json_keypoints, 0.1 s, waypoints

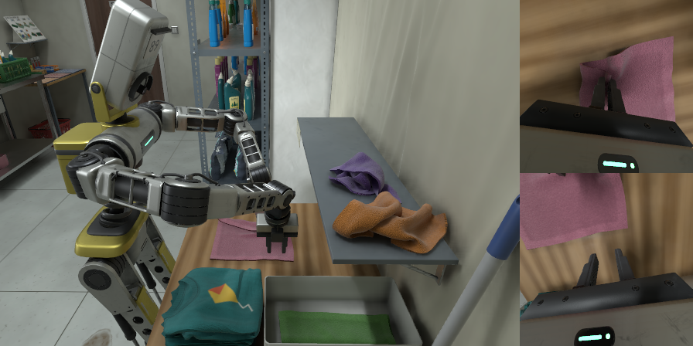R 484 -130 914, 0 20 -98, 100 0 0, 31. L 488 33 856, 26 -7 -96, -44 -89 -6, 7. Base. Camera 462 -931 1559, -3 89 -45, 100 3 -1
{"right": {"points": [483.9, -154.7, 1031.7, 458.3, -130.3, 914.2, 509.4, -130.2, 914.2]}, "left": {"points": [456.5, 41.0, 971.9, 481.7, 20.5, 855.5, 493.7, 44.7, 857.0]}, "base": [0.0, 0.0, 0.000]}

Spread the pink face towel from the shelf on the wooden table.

{"right": {"points": [483.6, -153.4, 1032.0, 458.2, -130.3, 914.2, 509.2, -130.1, 914.3]}, "left": {"points": [461.5, 56.0, 987.3, 486.3, 29.7, 872.1, 497.9, 53.4, 872.2]}}
